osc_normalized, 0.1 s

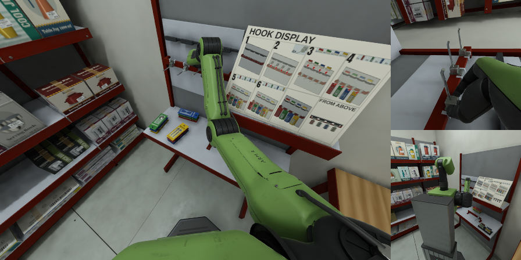R 783 -99 412, 61 -44 -66, 58 81 0, 5, tips 15 33 124, 15 61 125, 7 45 63, -10 43 56. Base. Head -6 50. Camera 126 -8 715, 64 -6 -77, -10 -99 0

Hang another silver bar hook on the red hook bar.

[0.001, -0.002, -0.028, 0.000, 0.000, 0.000, 1.00, 0.000, 0.000, 0.000, 0.000, 0.000, 0.000, 0.000, 0.000, 0.000, 0.000, 0.000, 0.000, 0.000, 0.000, 0.000, 0.000, 0.000]
